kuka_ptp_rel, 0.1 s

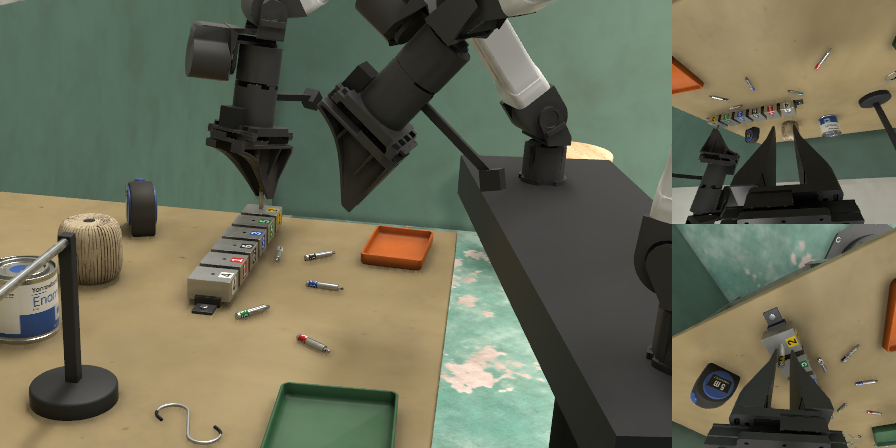R joints 15 37 81 54 84 -35, 467 -199 60, 10 13 -99, -77 64 0, 18. L joints 38 -4 122 24 101 13, 359 97 144, 59 -23 -77, 36 93 0, 23. Camera 419 1121 461, -4 -95 -32, -100 2 4

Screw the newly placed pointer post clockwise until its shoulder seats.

R: PTP_REL {A1 0.21, A2 0.00, A3 -0.01, A4 1.91, A5 -1.24, A6 -12.33}
